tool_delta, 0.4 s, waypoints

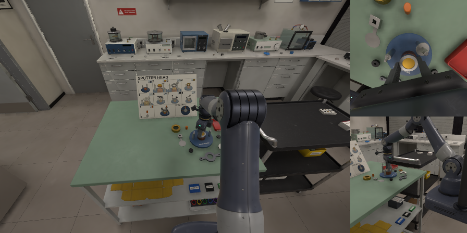R 160 606 561, 1 100 0, 54 0 84, 46. Base. Head 3 40. Camera 664, 0 65 76, 100 0 0

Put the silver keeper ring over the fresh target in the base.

R500500502500500500510 B500500500
